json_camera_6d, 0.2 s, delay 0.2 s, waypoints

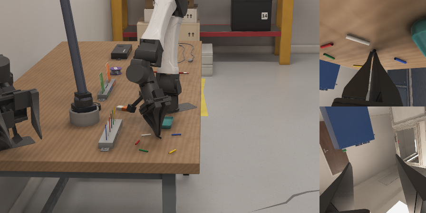R -339 83 1342, 54 52 -66, 83 -24 50, 75. L -8 81 1661, 31 93 -20, 86 -19 48, 4. Camera 636, -2 -94 -33
{"right": {"position": [-0.339, 0.083, 1.342], "rotation": [-0.102, 0.823, 0.559, 0.832, -0.237, 0.501], "gripper": 0.075}, "left": {"position": [-0.008, 0.081, 1.661], "rotation": [-0.406, 0.323, 0.855, 0.859, -0.185, 0.478], "gripper": 0.004}}

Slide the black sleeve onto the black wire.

{"right": {"position": [-0.339, 0.083, 1.342], "rotation": [-0.102, 0.823, 0.559, 0.832, -0.237, 0.501], "gripper": 0.075}, "left": {"position": [-0.027, 0.039, 1.645], "rotation": [-0.524, 0.195, 0.829, 0.830, -0.103, 0.548], "gripper": 0.002}}
